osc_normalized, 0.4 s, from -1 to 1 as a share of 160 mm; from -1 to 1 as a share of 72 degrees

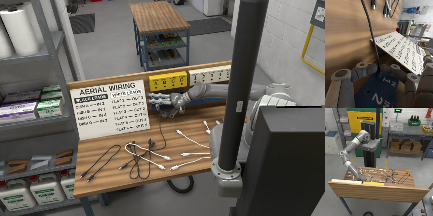R 573 415 81, -7 88 -48, -12 47 87, 6, tips 0 -16 158, 30 119 162, 0 13 159, -30 118 163. Base. Camera -558 301 944, 80 7 -59, 5 -100 -4

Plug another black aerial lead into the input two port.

[-0.003, -0.003, 0.002, 0.000, 0.000, 0.000, 0.78, 0.000, 0.000, 0.000, 0.000, 0.018, -0.013, 0.000, 0.006, 0.002, 0.000, 0.018, -0.014, 0.000, 0.000, 0.000]
